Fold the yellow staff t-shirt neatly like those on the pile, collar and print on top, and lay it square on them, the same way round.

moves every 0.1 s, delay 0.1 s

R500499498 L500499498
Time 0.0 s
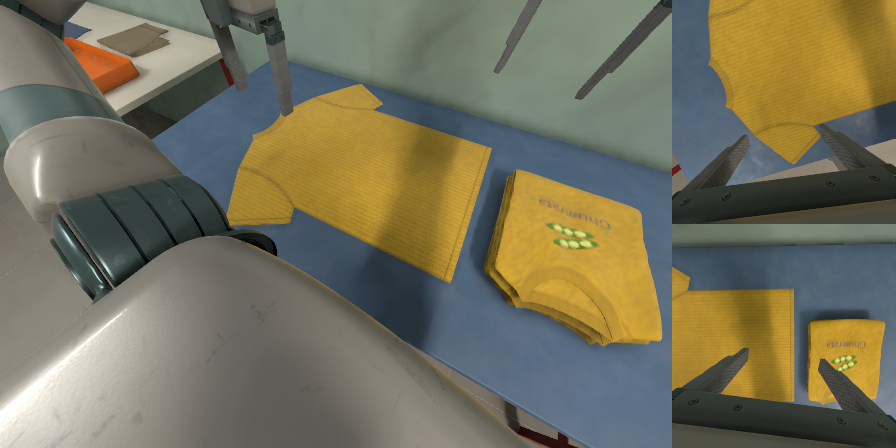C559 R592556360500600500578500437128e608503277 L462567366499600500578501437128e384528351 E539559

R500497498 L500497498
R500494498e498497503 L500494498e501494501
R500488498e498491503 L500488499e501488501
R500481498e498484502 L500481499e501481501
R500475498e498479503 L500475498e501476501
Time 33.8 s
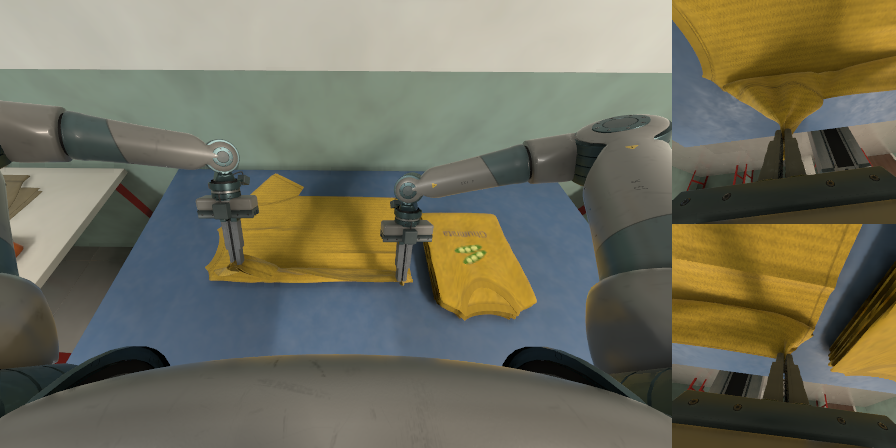C556 R548660308501582443600499501003e617562327 L435638310500580440600501500005e369544316 E500556

R498512474514500500500 L499525445504500499500
R498512476513500501500e503502497 L499527448503500499500e483528483
R498512477512500501500 L500527452503500500500e485530485
R498512479511500501500 L500526457504499500500
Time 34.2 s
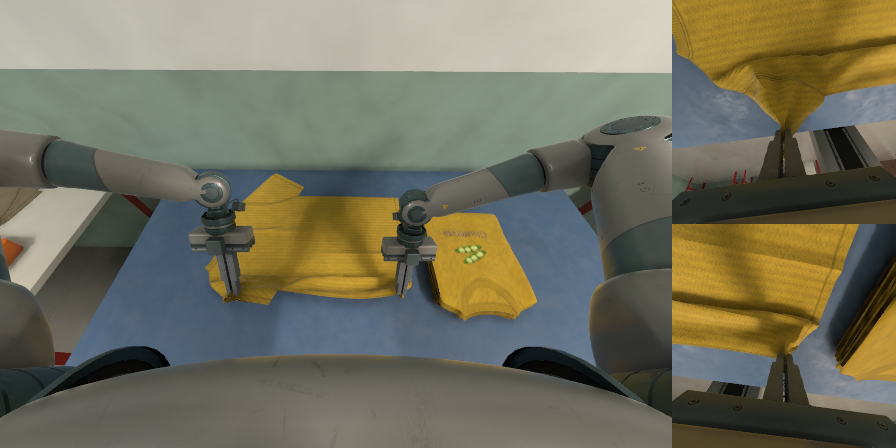C556 R547664300501590456600499501003e620561326 L435646292500582443600500500005e363549311 E500556

R498511481510500500500 L500526463
R499511482509500500500 L500525466503500500500e493525490
R499510484509500500500e502516496 L500524470503500500500e494529489
R500510486508500500500e504519494 L500523474e494527489
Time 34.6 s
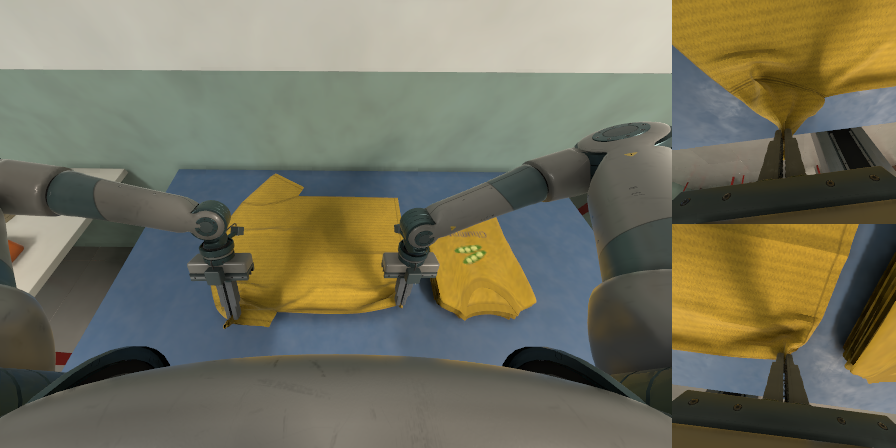C556 R546668294501594466600499501003e620564326 L434655280500584446600500501005e360558307 E500556

R500509488507500500500e505522492 L500521478502500500500
R500509489506500500500e506521492 L500519481502500500500
R499508491505500500500 L500517483502500500500
R499507492505501501500 L500516485502500500500
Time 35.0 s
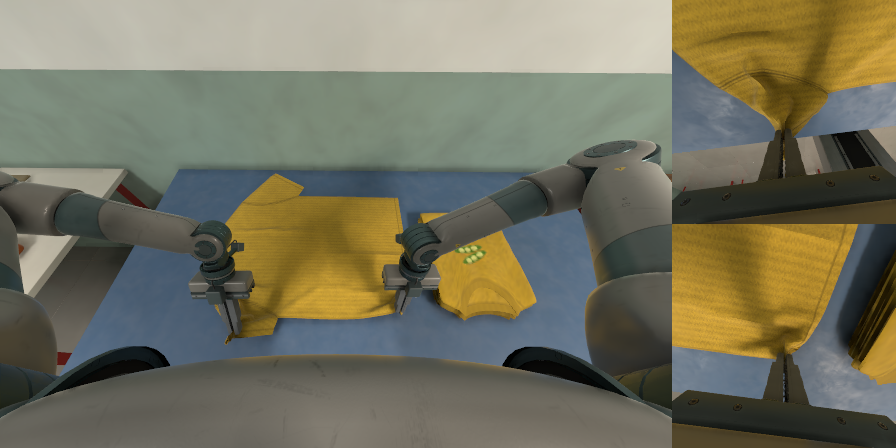C556 R546671290501596474600499501003e621570323 L434662274500586448600500501005e358566304 E500556

R500506493505501500500 L500514486
R500505493504500500500 L500513488502500500500
hold
L500504495
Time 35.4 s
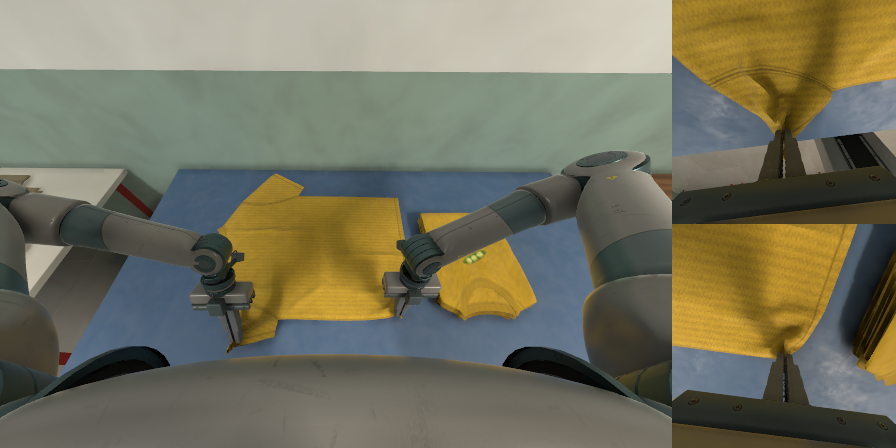C556 R546673288501598479600499500003e621574322 L434667269500587450600500501005e358570303 E500556

R500500498
hold
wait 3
R501500498 L500501498
R501501497 L500502497
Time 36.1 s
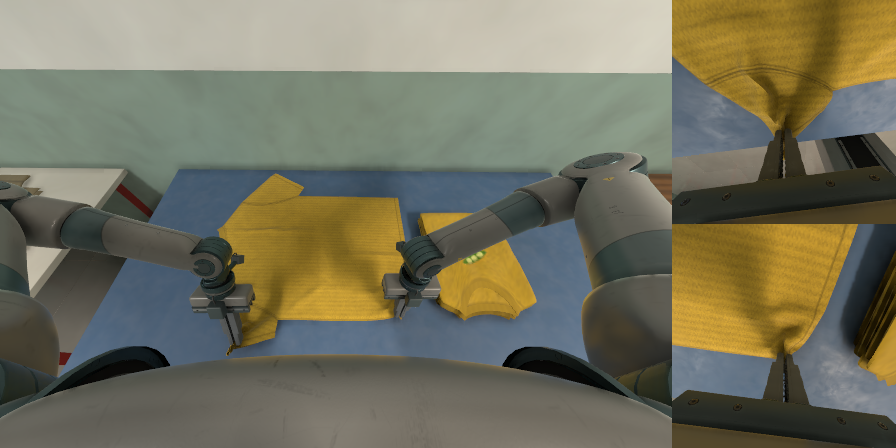C556 R546674288501598479600499501003e621575322 L434668269500587450600500501005e358571302 E500556

R501502495 L500504494
R501503494 L500506492e499510495
R501503493501501501500 L500507491499501500500e497513493
R500503493 L500507491e497514492
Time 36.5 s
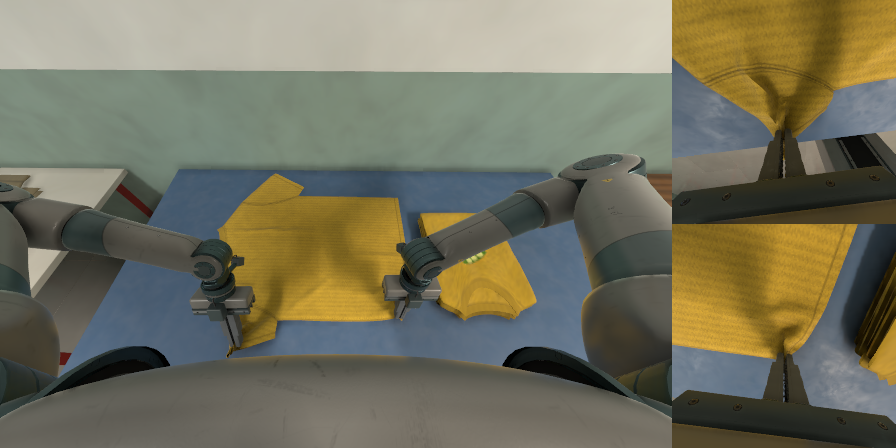C556 R546674287501598479600499501003e621576322 L434669267500587450600500501005e358572302 E500556

R500502493 L500506492
R500501495500500500500 L500504494
R501499498499500500500 L500500500
R501497501498500500500 L500495504
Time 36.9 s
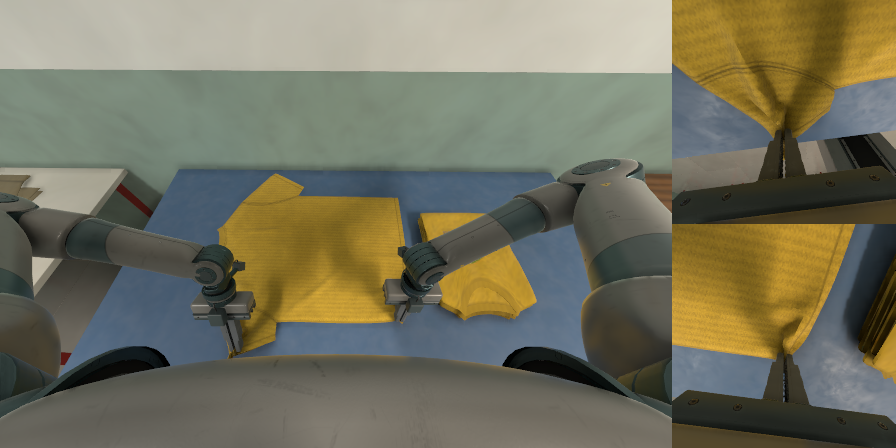C556 R546675285500598480600500500003e622578321 L434671265500586449600500500005e358576300 E500556

R501496503497500500500 L501492508499500500500
R500495504496500500500 L501490510498500500500
R501494505496500500500 L501489512
R501493505495500500500 L500488513498500500500
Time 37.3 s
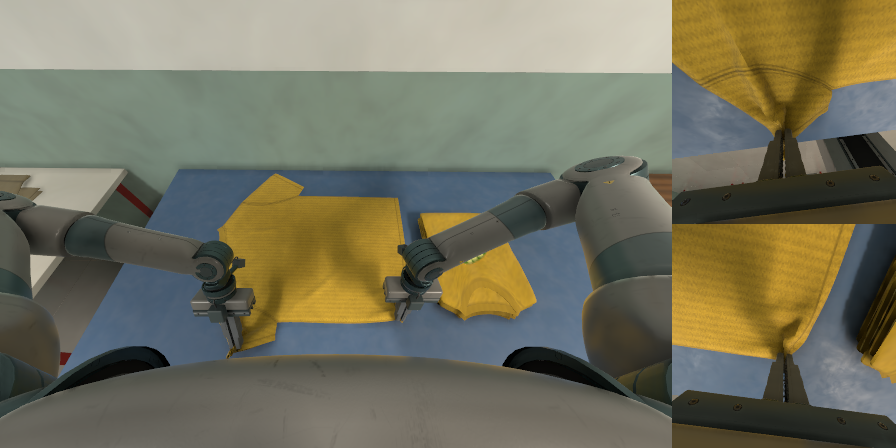C556 R546674286500597477600500500003e622576321 L434669267500586449600500500005e357575300 E500556

R501493505495500500500 L500486515498500500500
R501492506494500500500 L501484516498500500500
R501491507494500500500 L501482518497500500500
R501490508493500500500 L501480520497500500500
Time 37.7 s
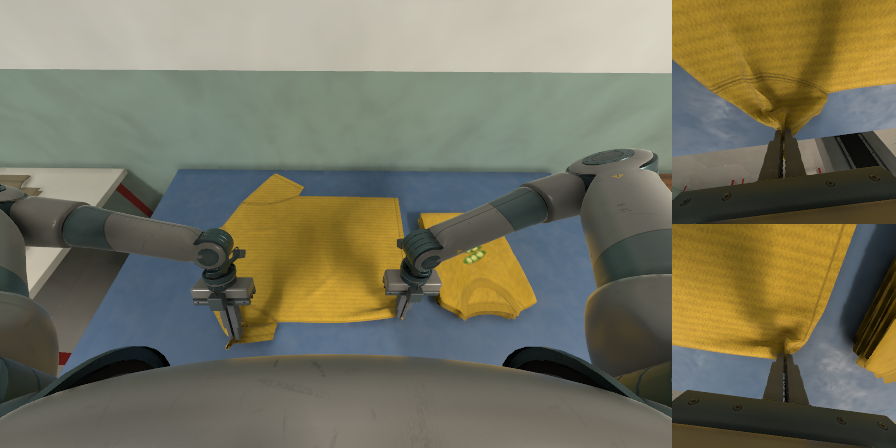C556 R547672288500596471600500500003e622573322 L434665272500585447600500500005e358571301 E500556

R502490510492500500500 L501477522496500500500
R502489511490500500500e498485505 L502474524496500500500
R502488512489500500500 L501472526495500500500
R501487513489500500500 L502471528495500500500
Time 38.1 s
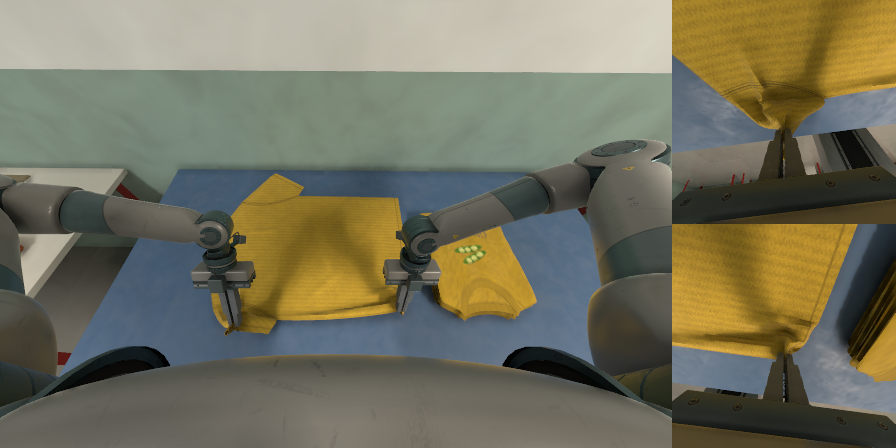C556 R547669291500593463600500500003e623569323 L434659279500582443600500500005e358567304 E500556

R501487513488500500500 L501471531494500500500
R502488514487500500500 L502471533493500500500e512484516
R502489514485500500500 L502471535492500500500e515486518
R502490515484500500500 L503472537491500500500e517487520
